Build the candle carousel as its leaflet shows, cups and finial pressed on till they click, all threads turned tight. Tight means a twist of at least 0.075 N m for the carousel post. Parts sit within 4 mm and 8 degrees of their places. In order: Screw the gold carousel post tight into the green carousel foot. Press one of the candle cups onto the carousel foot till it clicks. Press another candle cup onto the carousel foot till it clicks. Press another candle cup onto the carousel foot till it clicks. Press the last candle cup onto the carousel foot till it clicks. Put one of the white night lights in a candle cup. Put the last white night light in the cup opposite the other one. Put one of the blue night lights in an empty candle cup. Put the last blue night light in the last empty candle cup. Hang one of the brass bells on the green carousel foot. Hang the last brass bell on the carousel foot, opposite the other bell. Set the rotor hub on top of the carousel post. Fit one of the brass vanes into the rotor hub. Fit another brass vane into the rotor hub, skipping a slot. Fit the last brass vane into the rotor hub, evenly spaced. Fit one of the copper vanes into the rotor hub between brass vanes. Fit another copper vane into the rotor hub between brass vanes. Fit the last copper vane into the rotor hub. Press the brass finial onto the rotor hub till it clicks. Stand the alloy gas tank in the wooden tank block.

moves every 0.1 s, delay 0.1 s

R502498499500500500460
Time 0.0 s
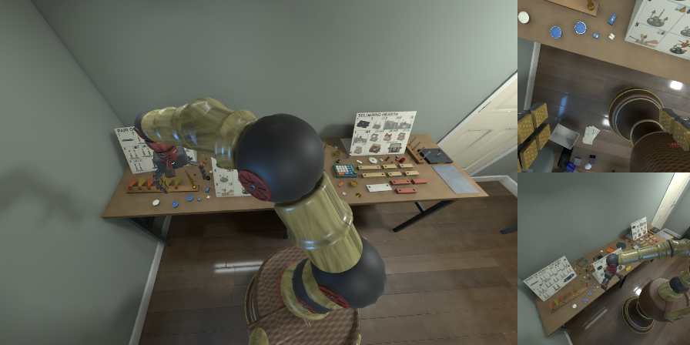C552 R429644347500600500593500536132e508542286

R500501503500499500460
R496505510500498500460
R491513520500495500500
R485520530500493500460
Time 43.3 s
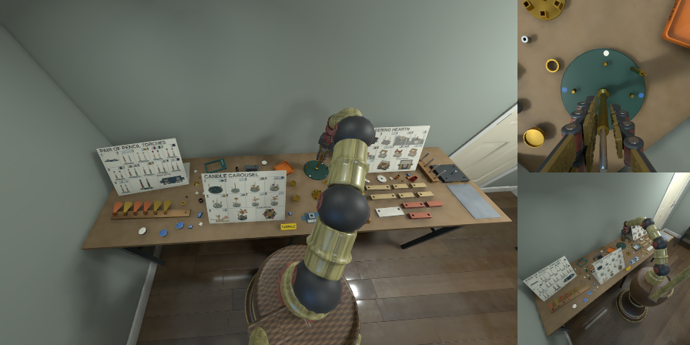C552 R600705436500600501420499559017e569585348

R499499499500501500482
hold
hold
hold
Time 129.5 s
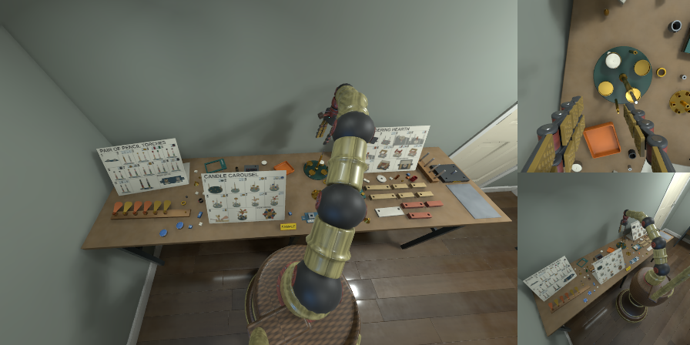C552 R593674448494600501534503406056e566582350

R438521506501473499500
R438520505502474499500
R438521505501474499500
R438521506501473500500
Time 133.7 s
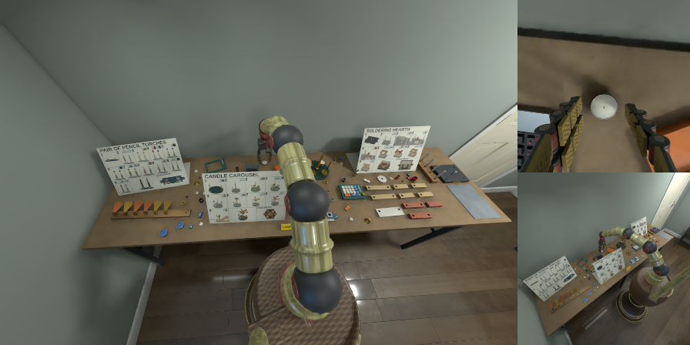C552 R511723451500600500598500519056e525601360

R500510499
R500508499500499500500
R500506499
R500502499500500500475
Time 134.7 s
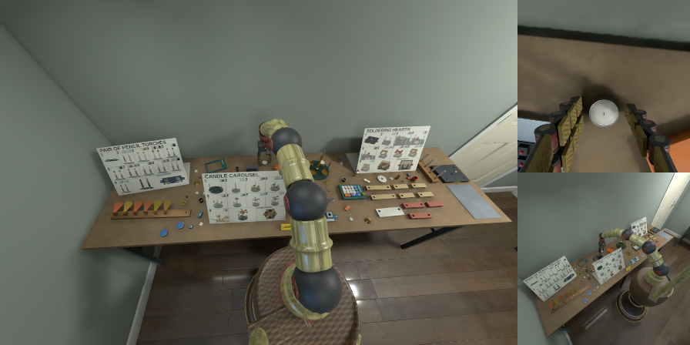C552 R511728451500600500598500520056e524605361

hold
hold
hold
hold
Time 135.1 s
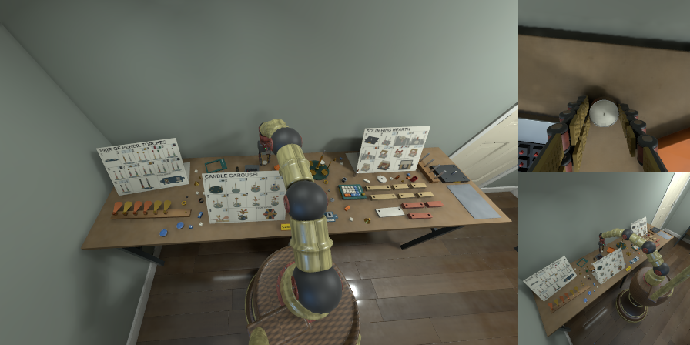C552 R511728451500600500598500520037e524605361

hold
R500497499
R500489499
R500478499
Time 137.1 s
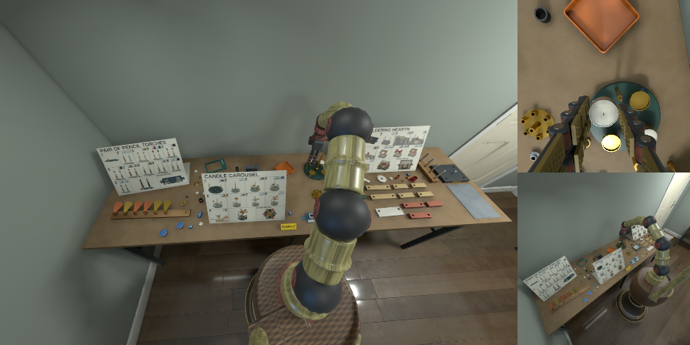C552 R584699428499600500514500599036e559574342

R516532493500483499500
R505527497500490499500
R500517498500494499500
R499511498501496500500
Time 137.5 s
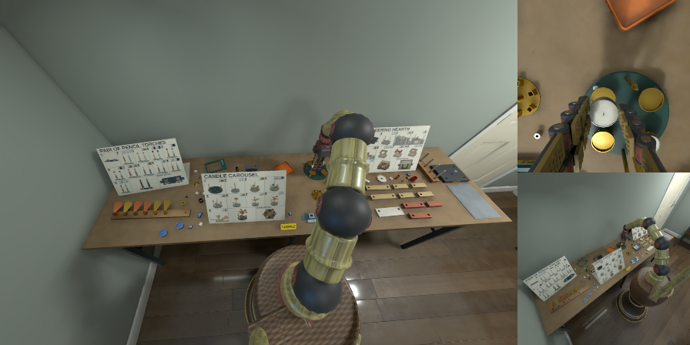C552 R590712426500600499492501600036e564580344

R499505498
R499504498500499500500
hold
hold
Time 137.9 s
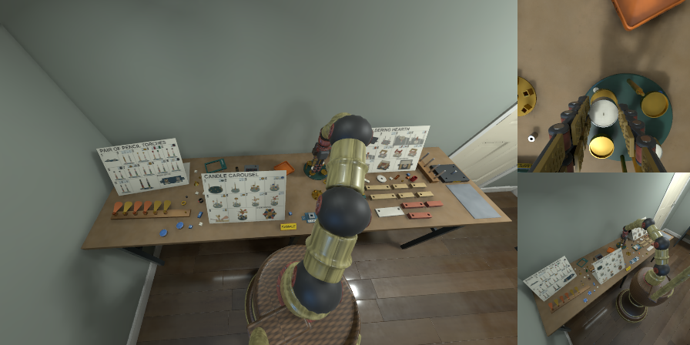C552 R590715426500600500489500599036e565582345

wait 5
R499498499
hold
R499498499
hold
hold
R499504499501500500500
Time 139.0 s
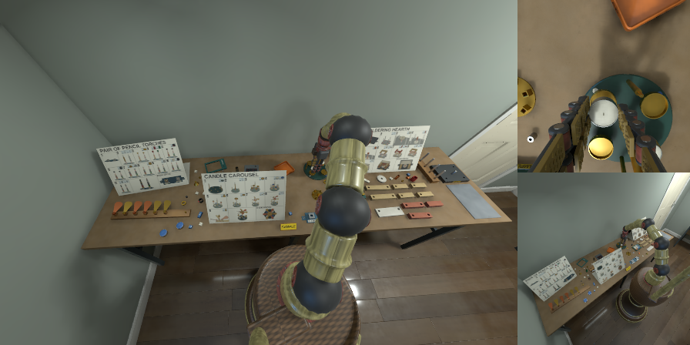C552 R590715426500600500489500599036e565583346

R499509498
R499510497501500500500
R499504499
R499500499501500500500
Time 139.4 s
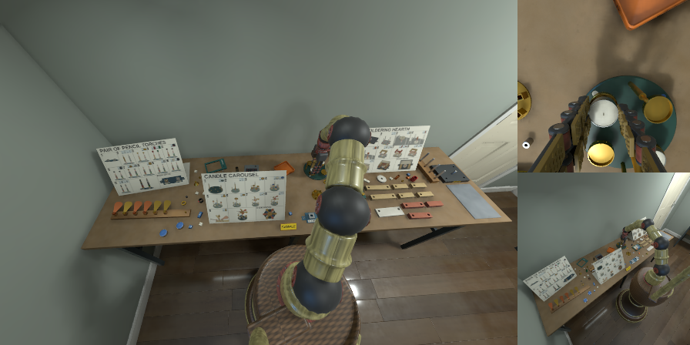C552 R590719426500600501489499599036e565584346

hold
hold
hold
R500500498
R500501498
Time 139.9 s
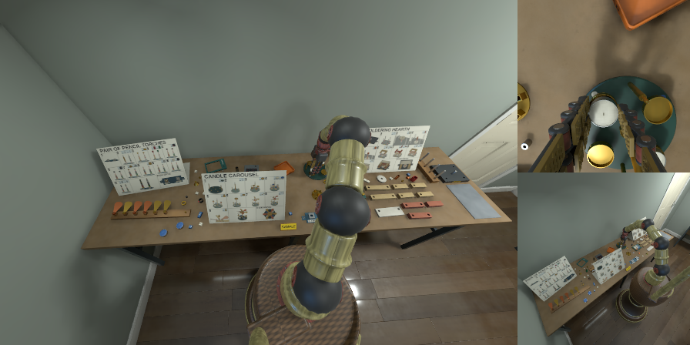C552 R589719426500600501489499599036e565584346

hold
hold
hold
hold
R500499499499500500500
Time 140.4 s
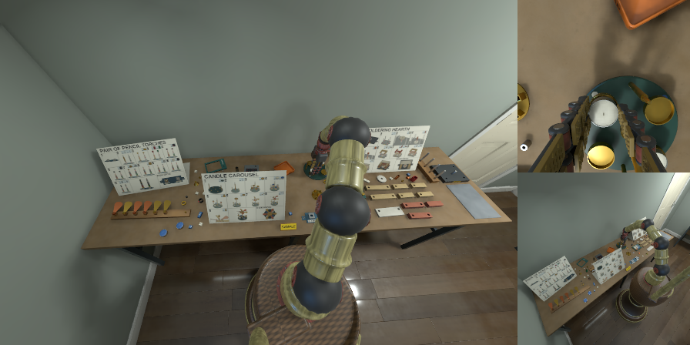C552 R590720426500600501489499599036e565585346

R500500499
R499502499
R499503499
R499503498
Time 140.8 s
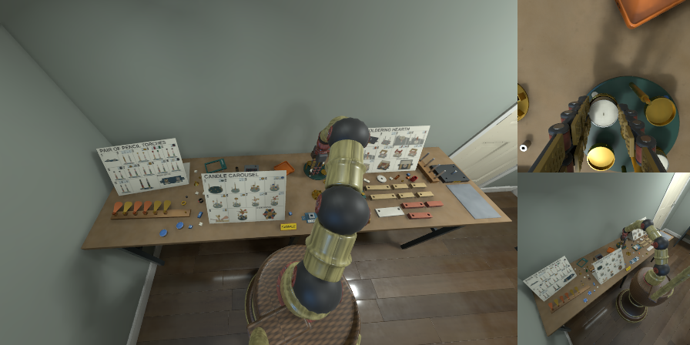C552 R590721426500600500489500599036e565586347

R500503498
R500503498
R499498499
hold
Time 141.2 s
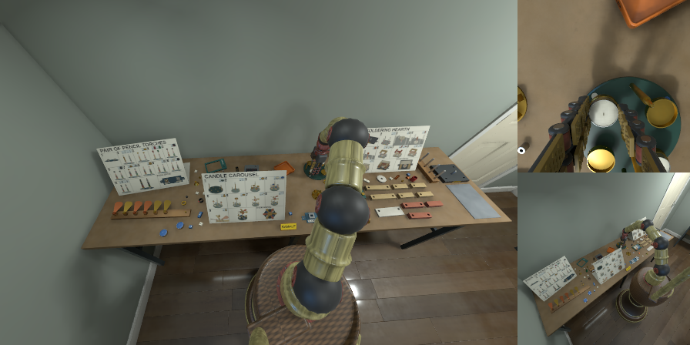C552 R590722426500600501489499599036e566586348

hold
R500498498
hold
hold
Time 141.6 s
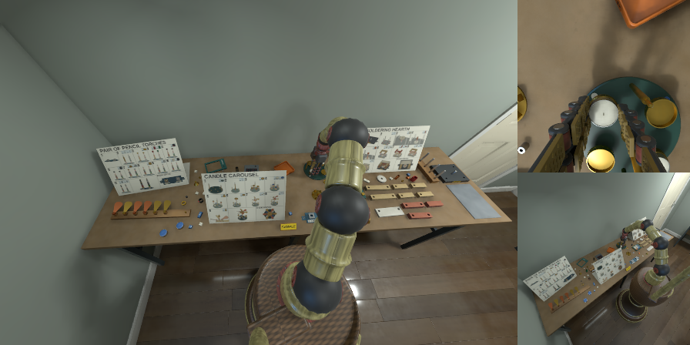C552 R590722426500600500489500599036e565586347

R499498498500500500512
hold
hold
R500498499
hold
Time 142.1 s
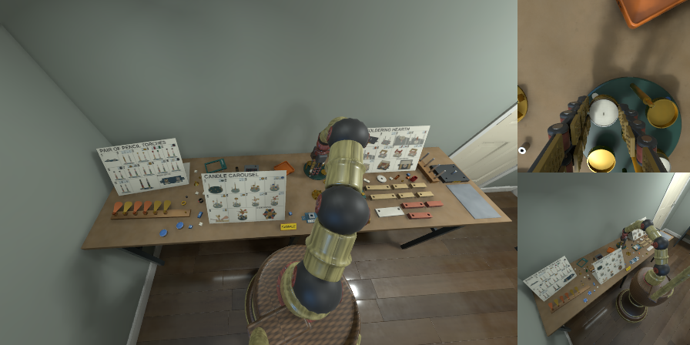C552 R590722426500600500489500599040e565586347

hold
R499495499
R499487499
R499475498
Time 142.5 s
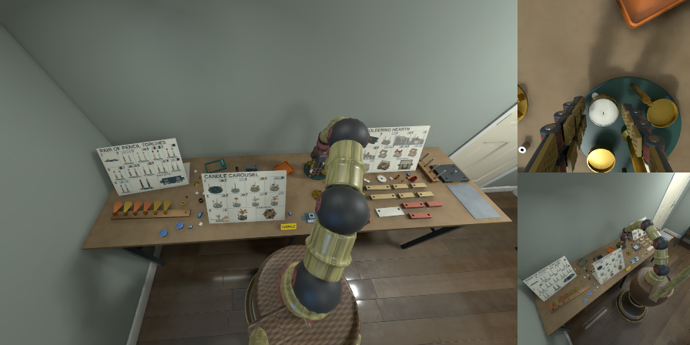C552 R590721426500600500489500599048e565586347

R499459497
R497449491500500500508
R492452474500500500500
R485464456
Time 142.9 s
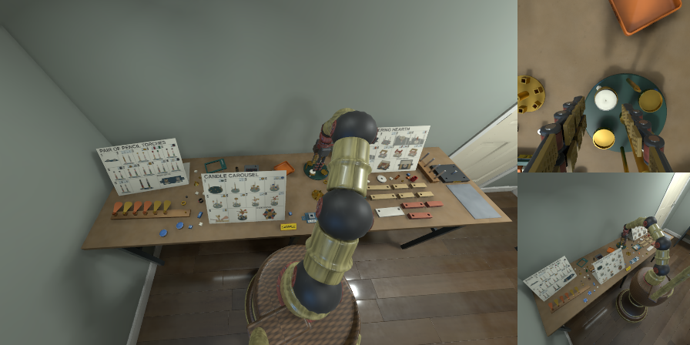C552 R589705423500600501489499599048e563577341

R480480443
R478492439
R478499436
R478499437
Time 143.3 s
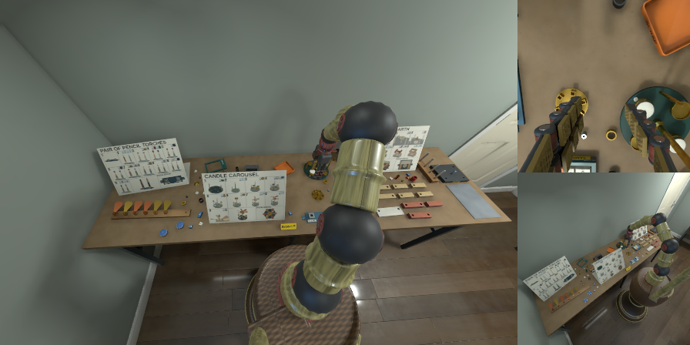C552 R581698401500600502489499599056e559561326

R477499436
R477498436
R477498435
R476498437
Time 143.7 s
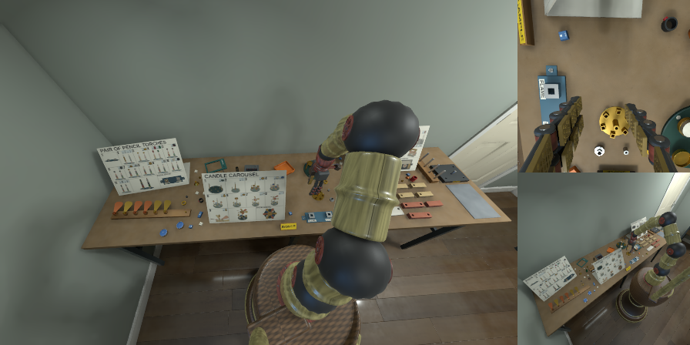C552 R572698375500600501489499599056e553551310

R470499440
R462499448
R450499462
R441499476
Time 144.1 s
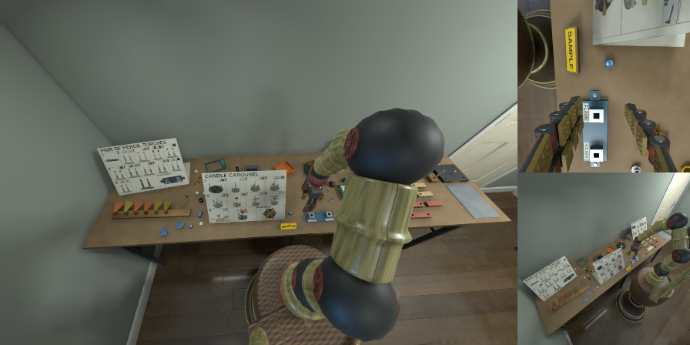C552 R558698353500600501489499599056e546545294

R436499487
R434499493
R434499495499500501500
R434499495
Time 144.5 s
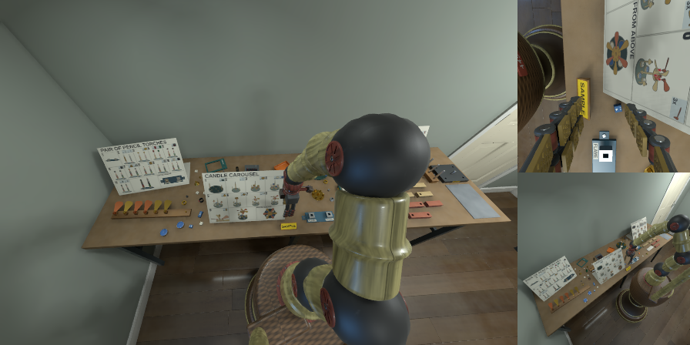C552 R532698348501600501489499599056e538543288

R434498495
R433498495
R433499496
R433499496
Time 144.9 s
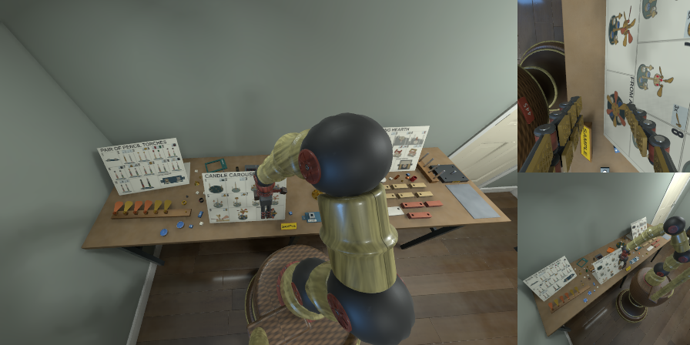C552 R504698346502600501489500599056e529543289

R433499496
R434499496500500502500
R434499496
R434498495
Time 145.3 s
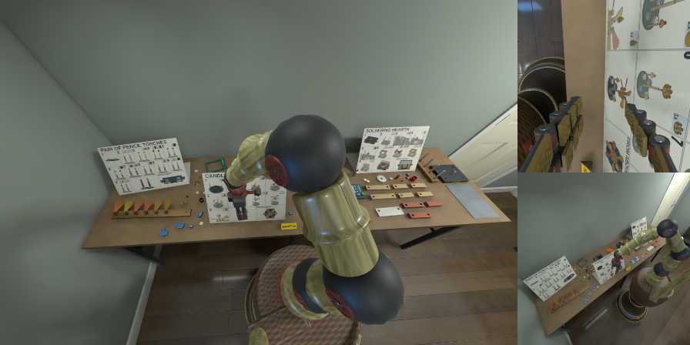C552 R477698344502600501489499599056e517546292

R433498495
R433499496
R433499496
R433499496
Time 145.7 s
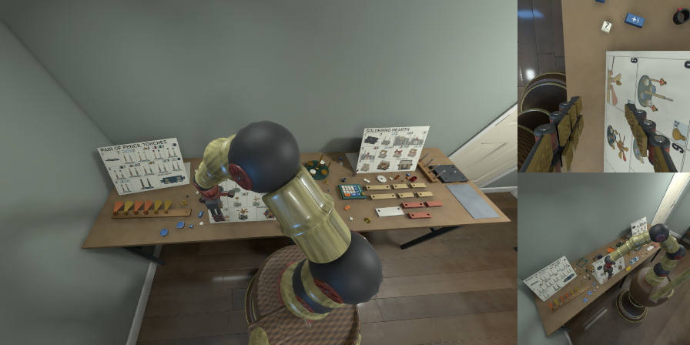C552 R450698342502600501489500599056e503550295

R433498496
R433499495
R433498495
R434499495
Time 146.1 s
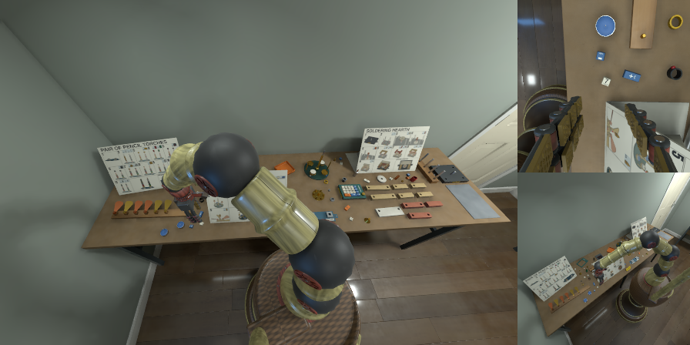C552 R422698340501600500489500599056e489557297

R434500496
R437506496
R448516496
R463525497
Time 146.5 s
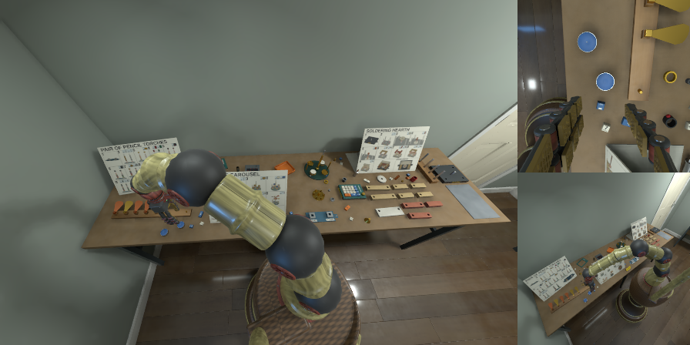C552 R396700339501600500489500599056e473567298

R479527498
R491523499
R498517500
R500511500
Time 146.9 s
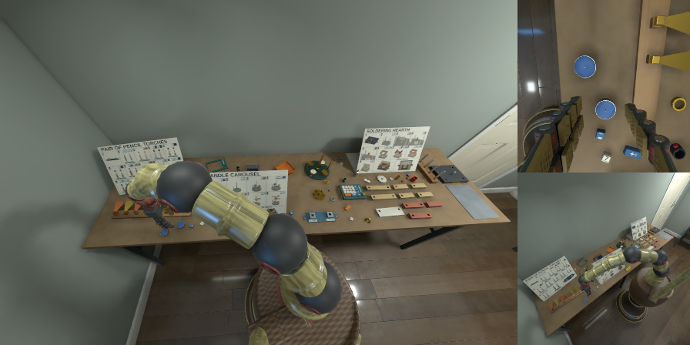C552 R388711338501600500489500599056e464578300

R501506500
R501503499
R501501499
hold
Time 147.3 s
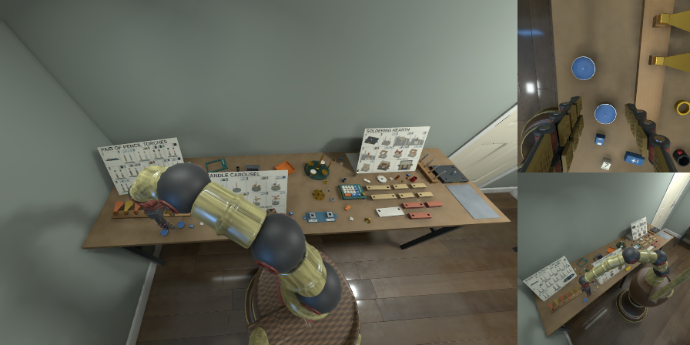C552 R388714338500600500489500599056e463580300

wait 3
R502498500
R503497500
hold
R502498500
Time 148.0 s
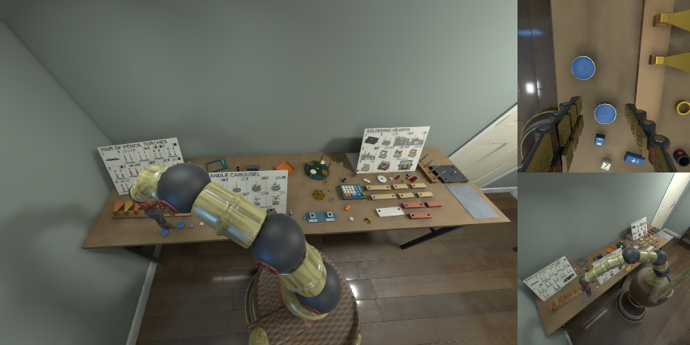C552 R388714338500600500489500599056e463580300

hold
hold
R506501500
R512505501
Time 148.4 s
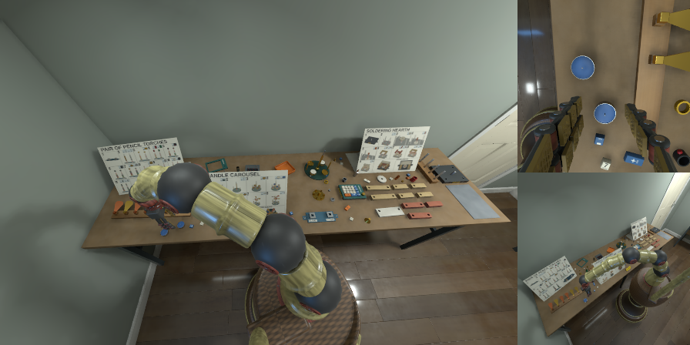C552 R388714338500600500489500599056e463580300

R517511502
R517514502
R511515501
R505511500
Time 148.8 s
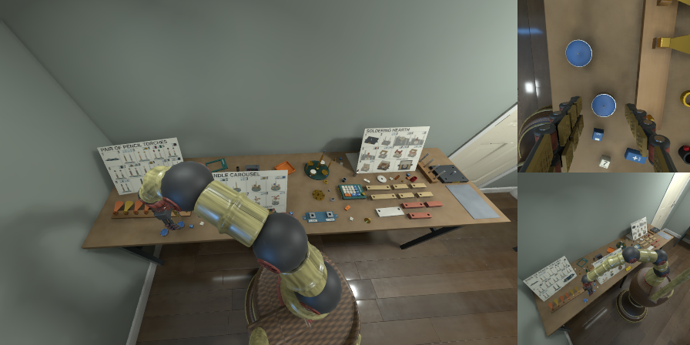C552 R394720339500600500489500599056e464580302

R502507499
R501504499
hold
hold
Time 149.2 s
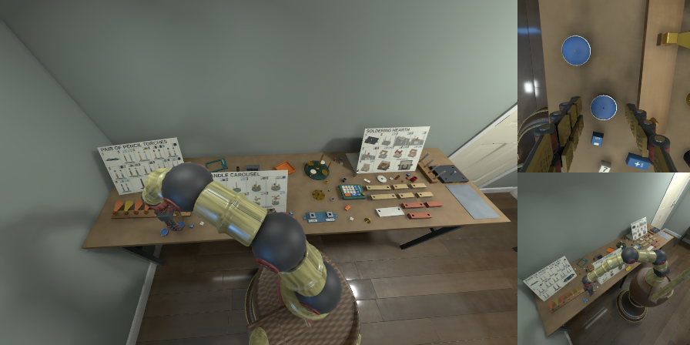C552 R394723339500600500489500599056e463583302

R502498499
R502498499
R502499499
R501502499
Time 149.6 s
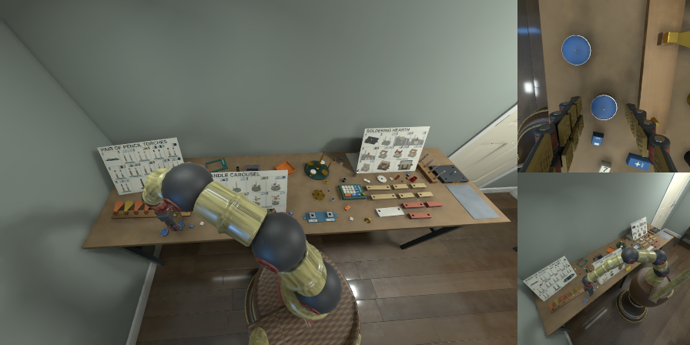C552 R394723339500600500489500599056e463583302

R501507499
R501509499
R502508499
R502504500
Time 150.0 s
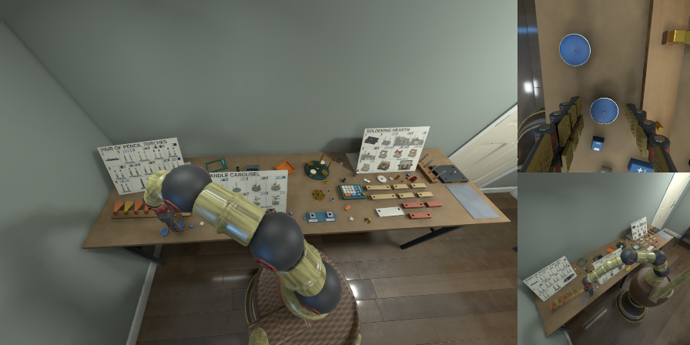C552 R394727339500600500489500599056e462585303

R501502500500500500475
hold
R501499499
hold
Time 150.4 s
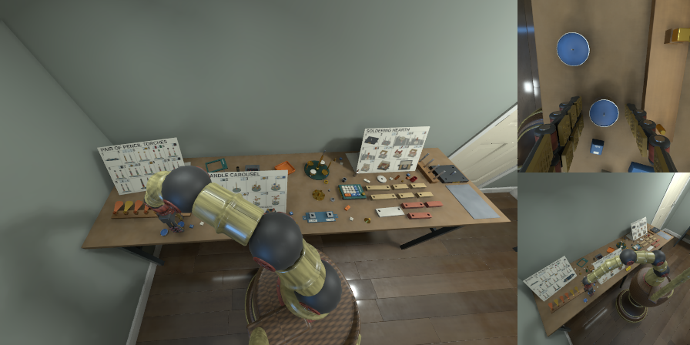C552 R394728339500600500489500599055e462586303

hold
hold
hold
hold
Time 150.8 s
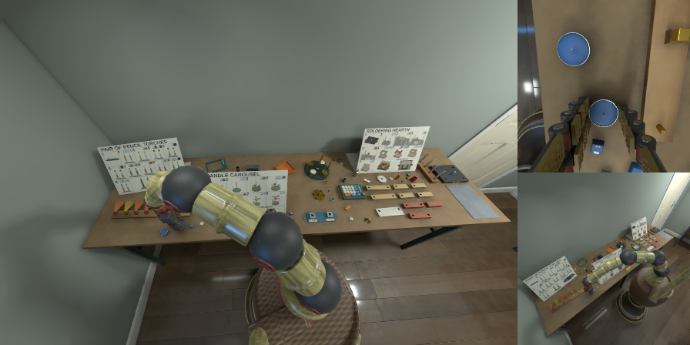C552 R395728339500600500489500599036e462586303

R501496499
R501489499
R501477500
R501460500
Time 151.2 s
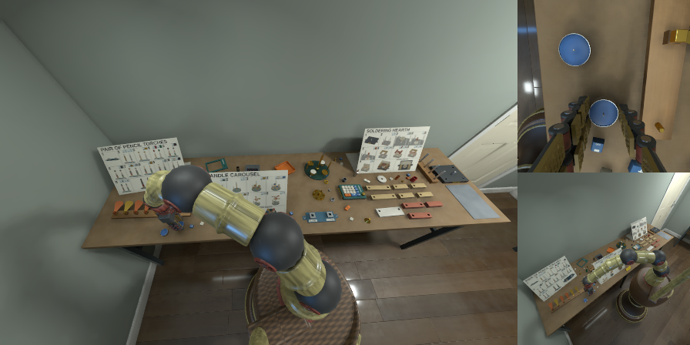C552 R395726339500600500489500599036e462585303

R502446499
R501436499
R501432500
R502432506
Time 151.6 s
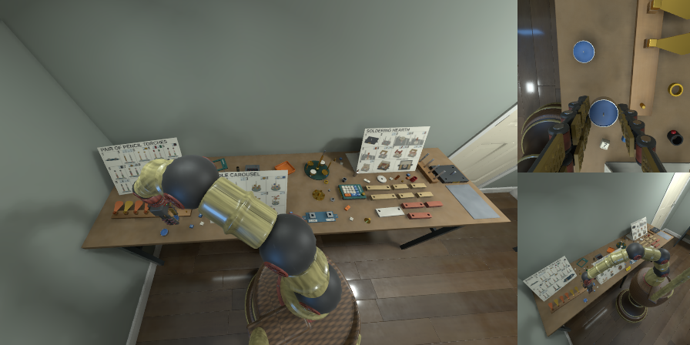C552 R394704339499600501489499599036e469573299

R505437516500501499500
R510455535499506499500
R514475554499511500500
R518492564500513500500
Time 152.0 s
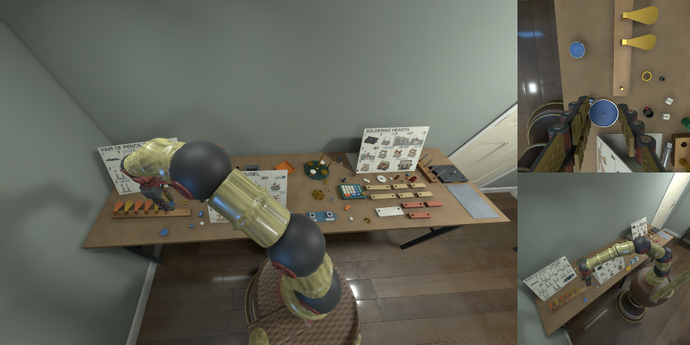C552 R397682349500600500494500600036e476563300

R518498567501513500500
R519500565501512500500
R519499564501512500500
R519500564501512500500
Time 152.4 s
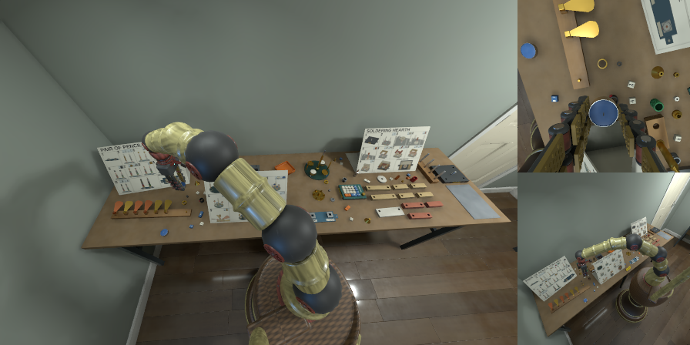C552 R404682376500600499512501599036e478569312

R519500565501512500500
R520500565501512500500
R523500563501512500500
R534500555501513500500
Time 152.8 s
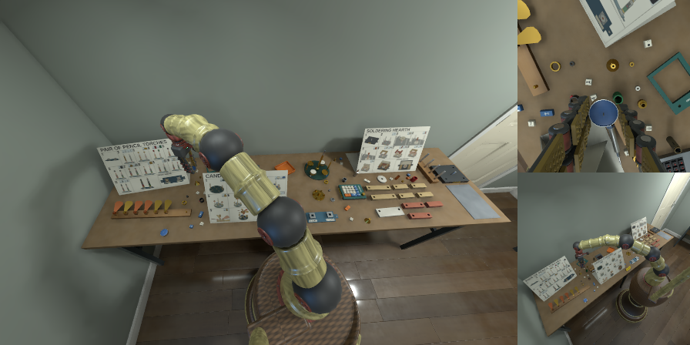C552 R412682403500600499529501596036e479579327

R547500545502514500500
R559499530502514500500
R565498518501513500500
R568499511500512500500
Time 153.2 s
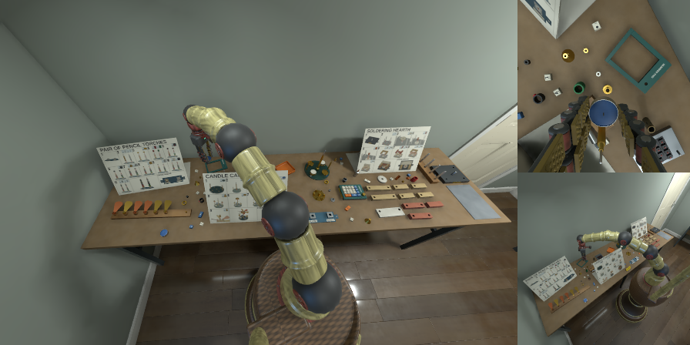C552 R432683420500600500548500588036e487582336

R568500510500511500500
R568501510500512499500
R567501510500512499500
R567500510500512499500
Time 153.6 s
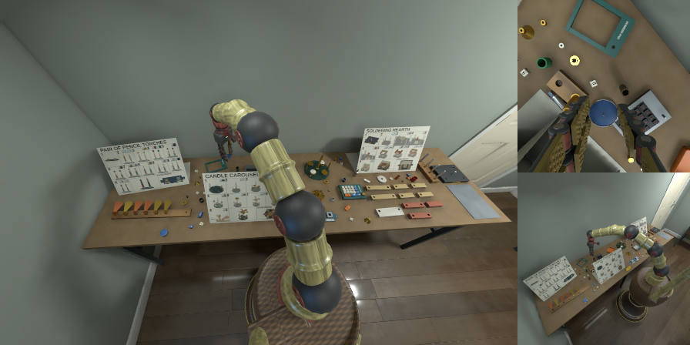C552 R459684425499600500562500578036e501574337

R568500509500512499500
R568500510500512499500
R568500510500512499500
R568501510500512499500
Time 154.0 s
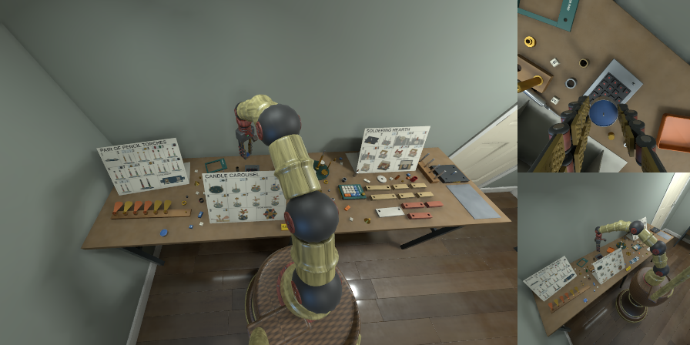C552 R487685429500600500575500566036e514570338

R568501510500512500500
R568500510500512500500
R568500510500512499500
R567500510500512499500
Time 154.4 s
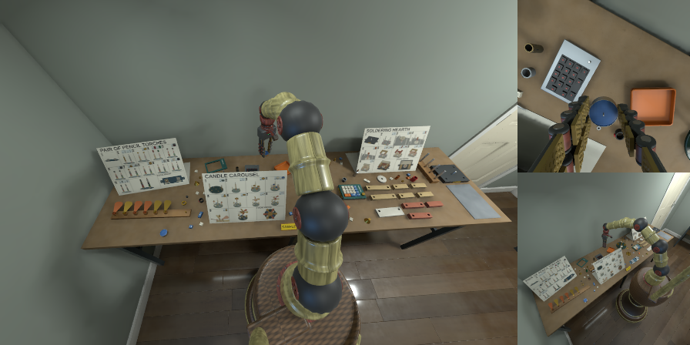C552 R515686434499600500585501552036e527569340

R567501509500512499500
R567501509501512499500
R566500510501511499500
R566499510500511499500
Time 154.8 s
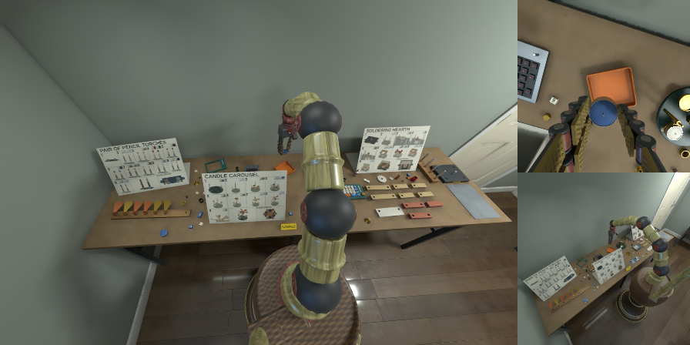C552 R543687438499600500593501537036e539571343

R566500510500512499500
R566501510501512499500
R565503509501512499500
R561513508500513499500
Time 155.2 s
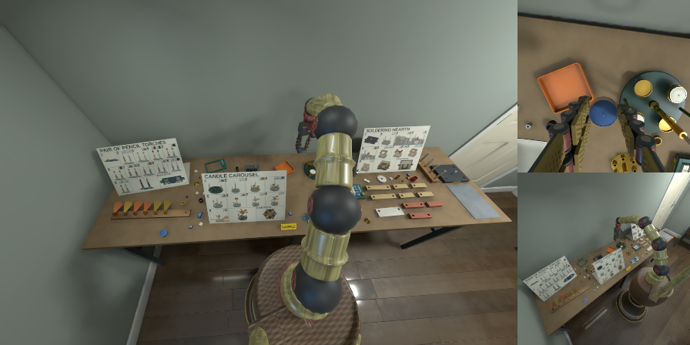C552 R571688442499600500598501520036e552576347

R553525507500513499500
R535539504501511499500
R516544502501508499500
R503539500501505499500
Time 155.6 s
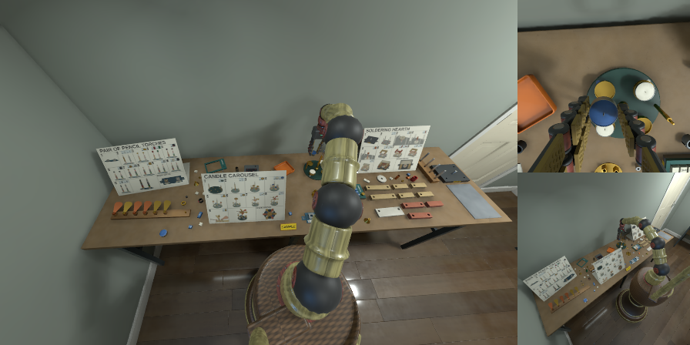C552 R589700445499600499600501503036e563587352

R498529499501503499500
R498519498
R499512498501501500500
R499507498
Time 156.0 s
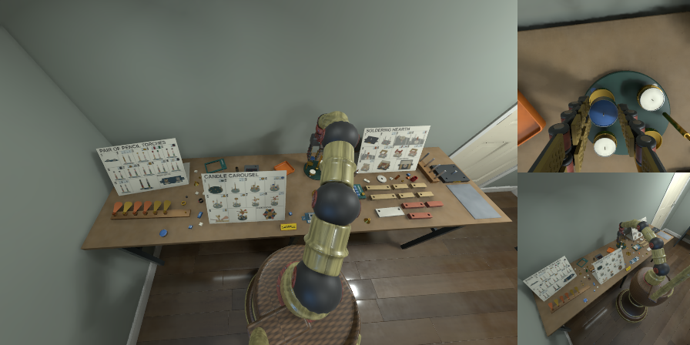C552 R590712445500600500600500499036e565594355

R499504498500501500500
hold
hold
hold
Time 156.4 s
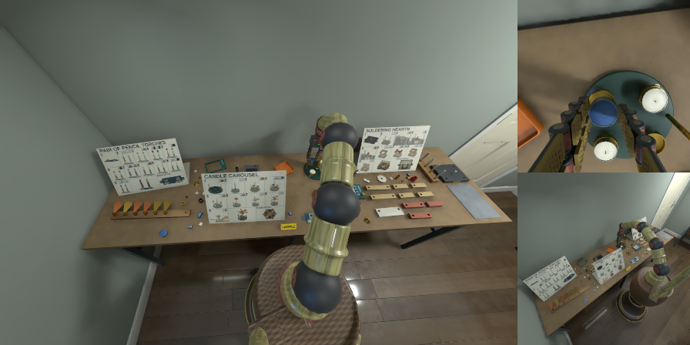C552 R590715445500600500600500498036e565596355

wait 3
R499498498
R498498498
hold
hold
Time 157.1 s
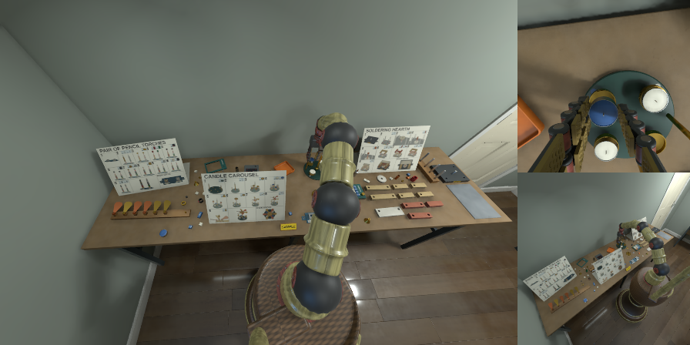C552 R590714445500600500600500498036e565596355

hold
R499502499
R499506499501500500500
R498508498
R499506498501500499500
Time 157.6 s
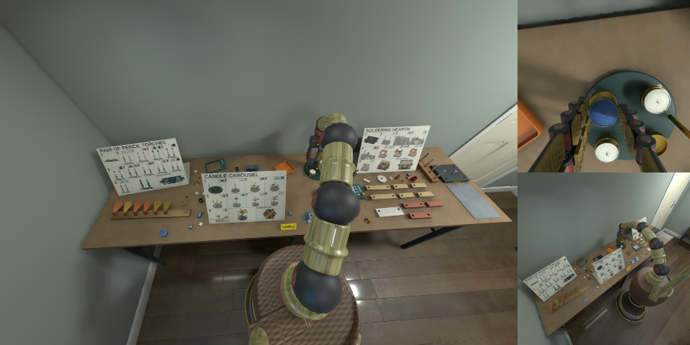C552 R590716445500600500600500498036e565597356

R499504498
R499502499
hold
hold
